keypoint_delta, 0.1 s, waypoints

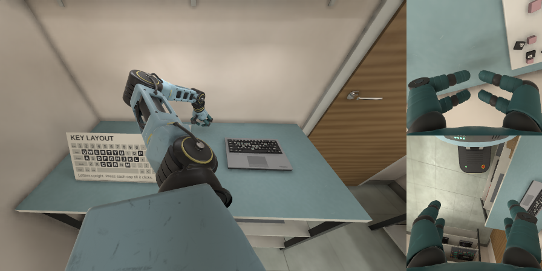R 230 139 -41, 0 100 0, -22 0 98, 112, tips 19 -66 131, 19 66 131, -19 66 131, -19 -66 131. L -5 519 670, 13 96 25, -90 1 44, 11, tips 19 14 109, 19 -14 109, -19 -14 109, -19 14 109. Base. Head 77 42. Camera 1375, 0 68 74, 100 0 0

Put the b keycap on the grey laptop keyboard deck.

R500501500 L413515541466500497482500519t500500500i500500499m500500500r500500500 B500500500 E495499
